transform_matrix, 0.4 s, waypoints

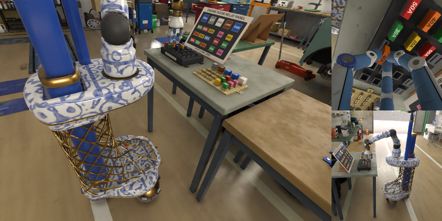R 483 210 946, 0 0 -100, 100 1 0, 2, tips 0 -16 146, 5 3 145, -5 3 146. Base. Camera -129 -655 1254, 44 64 -63, 85 -52 7
matrix: -0.014 1.000 0.004 0.483 1.000 0.014 -0.001 0.210 -0.001 0.004 -1.000 0.946; gripper: 0.002; thumb: 0.000 -0.016 0.146; index: 0.005 0.003 0.145; middle: -0.005 0.003 0.146
base: 0.000 0.000 0.000

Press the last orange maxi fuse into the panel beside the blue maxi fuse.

matrix: -0.014 1.000 -0.008 0.483 1.000 0.014 0.003 0.210 0.003 -0.008 -1.000 0.940; gripper: 0.031; thumb: 0.000 0.011 0.129; index: -0.025 -0.015 0.117; middle: 0.027 -0.016 0.115
